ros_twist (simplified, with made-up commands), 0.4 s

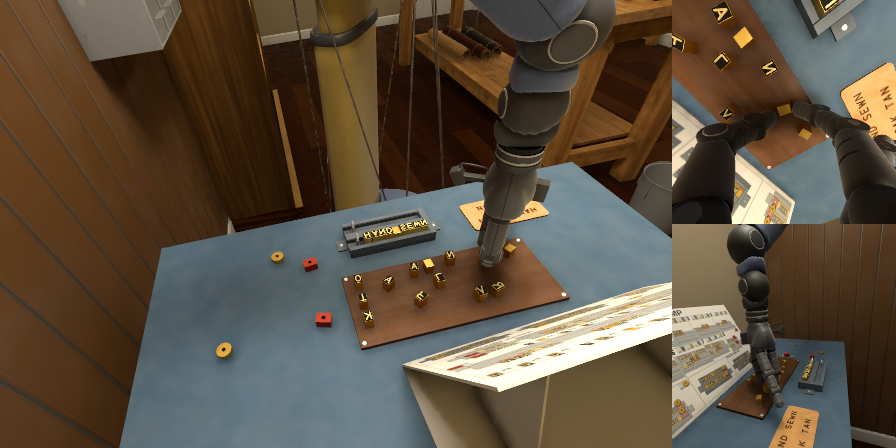R 393 -696 48, 0 0 -100, 7 100 0, 72, tips 0 -21 177, 15 20 178, -15 125 156. Base. Camera 353 -1179 528, -34 65 -68, 92 38 -10

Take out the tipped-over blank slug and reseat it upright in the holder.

twist: {linear: {x: -0.001, y: -0.002, z: -0.026}, angular: {x: 0.00, y: 0.00, z: 0.00}}
gripper: {position: 0.072}
thumb: {thumb_x: 0.000, thumb_y: 0.000, thumb_z: 0.000}
index: {index_x: 0.000, index_y: 0.000, index_z: 0.000}
middle: {middle_x: 0.000, middle_y: 0.000, middle_z: 0.000}
cmd_vel: {linear: {x: 0.000, y: 0.000}, angular: {z: 0.000}}
